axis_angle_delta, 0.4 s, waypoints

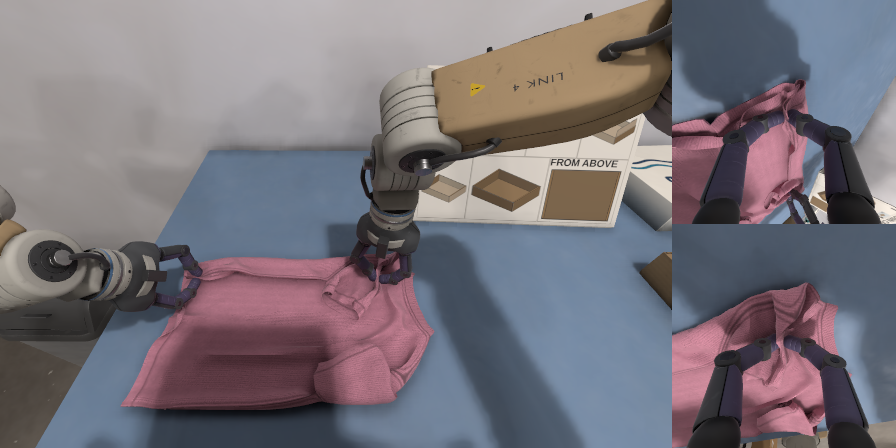R 410 -74 816, 0 0 -100, -35 -94 0, 0, tips 0 -10 143, 0 6 143. L 402 244 824, 53 -21 -82, 84 -1 54, 0, tips 0 10 145, 0 -6 144. Base. Head 0 45. Camera 117 2 1244, 70 0 -71, 0 -100 0

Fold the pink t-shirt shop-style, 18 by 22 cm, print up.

right position: -0.2 -0.2 0.4; thumb: 0.0 2.5 -1.5; index: 0.0 -3.4 -2.4
left position: 0.0 0.0 0.0; thumb: 0.0 -1.3 -0.6; index: 0.0 1.6 -0.7
base: 0.0 0.0 0.0
